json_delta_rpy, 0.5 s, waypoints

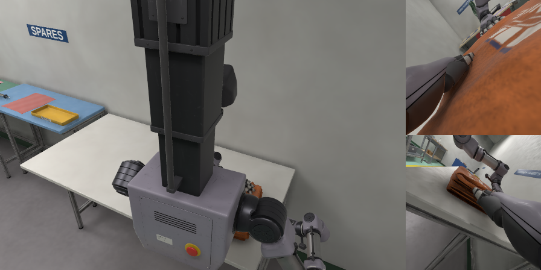R 397 -243 810, 10 38 -92, 25 89 39, 29, tips 55 104 74, 30 143 97, 5 153 102, -20 145 97, -44 122 85. L 566 -6 824, 3 -28 -96, -6 96 -28, 29, tips 55 -104 75, 30 -143 97, 5 -153 102, -20 -145 98, -44 -122 85. Base. Camera -550 -254 1900, 79 31 -53, 37 -93 2

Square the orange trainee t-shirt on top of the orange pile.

{"right": {"position": {"x": -2.2, "y": 13.6, "z": 0.6}, "thumb": {"thumb_x": 0.2, "thumb_y": -0.3, "thumb_z": 0.0}, "index": {"index_x": -0.1, "index_y": 0.0, "index_z": 0.8}, "middle": {"middle_x": 0.0, "middle_y": 0.2, "middle_z": 0.7}, "ring": {"ring_x": 0.2, "ring_y": 0.0, "ring_z": 0.0}, "little": {"little_x": 0.4, "little_y": -0.8, "little_z": -0.1}}, "left": {"position": {"x": -2.8, "y": 3.6, "z": -9.1}, "rotation": {"roll": 2.8, "pitch": 0.5, "yaw": 0.2}, "grip": 0.15, "thumb": {"thumb_x": -0.1, "thumb_y": 0.0, "thumb_z": 0.0}, "index": {"index_x": -2.0, "index_y": 11.8, "index_z": 11.8}, "middle": {"middle_x": 0.0, "middle_y": 6.1, "middle_z": 7.0}, "ring": {"ring_x": 0.0, "ring_y": 1.2, "ring_z": 1.4}, "little": {"little_x": 0.4, "little_y": 0.7, "little_z": 0.7}}}
